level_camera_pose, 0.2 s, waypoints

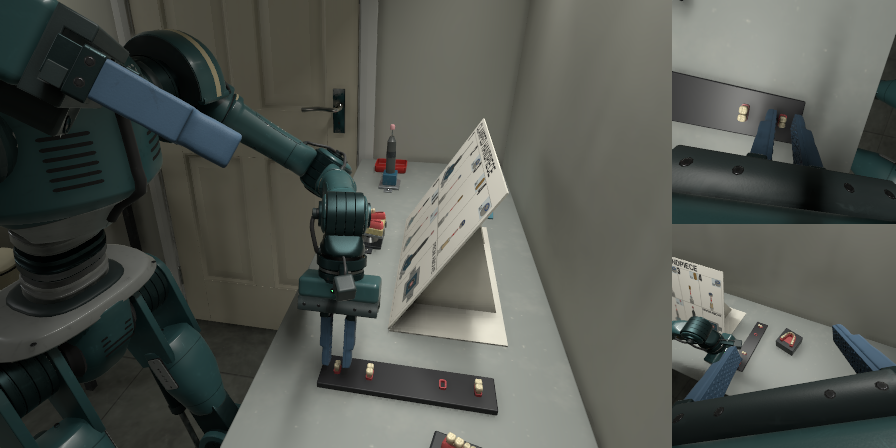R -85 84 296, 82 56 13, 29 -21 -93, 110. L -2 465 493, -5 96 -28, -98 0 20, 19. Base. Camera 504, 0 45 89, 100 1 0
R479521324582556513529479407110 L500616373495596472402500520019 B500500500

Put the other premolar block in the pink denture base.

L500618373495596472402500520019
